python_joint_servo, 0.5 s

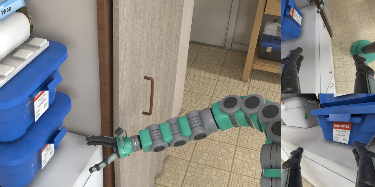R joints -11 7 35 29 71 6 -65, 723 -46 1059, 69 70 -21, 71 -70 0, 126, tips 0 -75 146, 12 74 147, -12 74 147. L joints 11 1 16 22 0 26 -9, 519 275 1163, 31 -47 -83, -95 -17 -26, 126, tips 0 75 145, 12 -74 147, -12 -74 147. Camera 6 727 2049, 46 -68 -57, -82 -58 4
right.servo_j([-0.184, 0.125, 0.608, 0.501, 1.235, 0.103, -1.127])
right.gripper.move(0.126)
right.move_thumb(0.000, -0.075, 0.146)
right.move_index(0.012, 0.074, 0.147)
right.move_middle(-0.012, 0.074, 0.147)
left.servo_j([0.185, 0.010, 0.284, 0.389, -0.004, 0.447, -0.166])
left.gripper.move(0.126)
left.move_thumb(0.000, 0.075, 0.145)
left.move_index(0.012, -0.074, 0.147)
left.move_middle(-0.012, -0.074, 0.147)

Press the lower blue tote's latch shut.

right.servo_j([-0.300, 0.132, 0.563, 0.479, 1.475, 0.111, -1.236])
